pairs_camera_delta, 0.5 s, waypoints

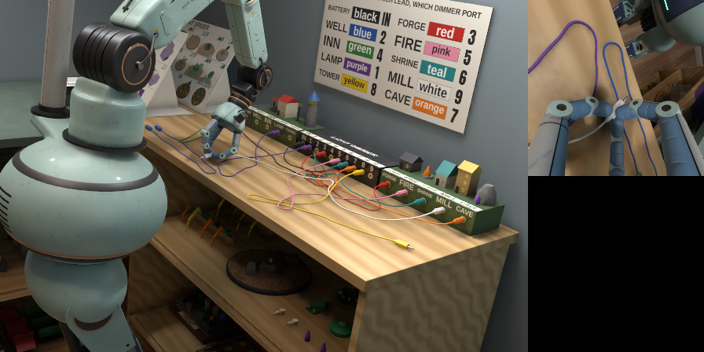R -146 -55 1623, -48 87 -12, -87 -47 15, 8, tips 0 -14 133, 7 4 129, -11 8 133. Base. Camera 539, 11 -93 -34

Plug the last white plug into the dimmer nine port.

position x=+3 y=-18 z=-6 rotation rx=+0.0 ry=+0.0 rz=+0.0 grip=-8 thumb thumb_x=+0 thumb_y=+4 thumb_z=-3 index index_x=-1 index_y=+0 index_z=+0 middle middle_x=+5 middle_y=-5 middle_z=-4 | base forward=-1 left=+0 turn_left=+0.0
